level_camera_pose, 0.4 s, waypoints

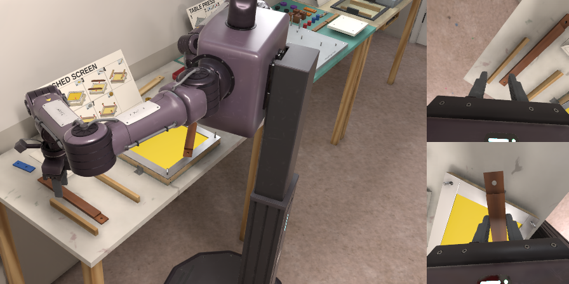R 0 1041 1507, 0 100 1, 100 0 -7, 29. L -359 974 1029, 0 100 0, 3 0 100, 40. Base. Camera 1131, 4 61 79, 100 -7 0
R500760627500600501600500493029 L410743507500600500503500600040 B500500500

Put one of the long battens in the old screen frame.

R504762608501600500584499446000 L410744507500600500503500600040
